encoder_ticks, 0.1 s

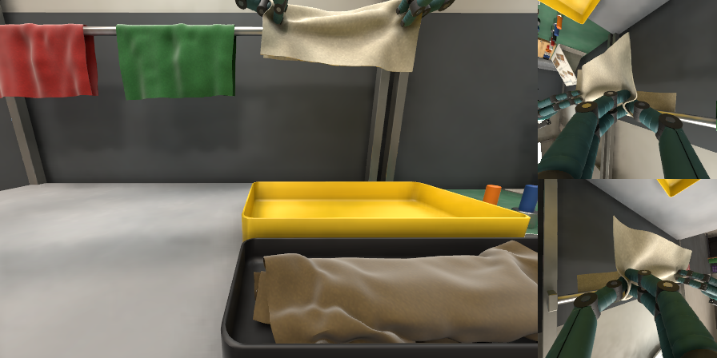R joints 66 91 -9 111 -72 52 89, 551 -229 333, 65 64 -41, -70 71 0, 0, tips 0 -4 146, 12 5 148, -12 4 147. L joints 113 66 -54 117 -110 54 135, 547 -10 334, 64 -65 -41, 71 70 1, 0, tips 0 6 146, 12 -4 147, -12 -4 147. Torso joints 413. Base. Head 0 13. Camera 193 0 136, 98 0 -22, 0 -100 0
2803,3084,1946,3307,1226,2643,3056,0,0,-4,146,12,5,148,-12,4,147,3339,2795,1433,3382,795,2668,3588,0,0,6,146,12,-4,147,-12,-4,147,413,0,0,2048,2049,2191

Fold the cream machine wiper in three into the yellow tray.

2700,3148,2037,3356,1276,2616,3066,0,0,16,134,12,-13,138,-12,-12,139,3345,2809,1450,3435,800,2698,3629,0,0,-14,134,12,11,139,-12,12,139,413,0,0,2048,2049,2192
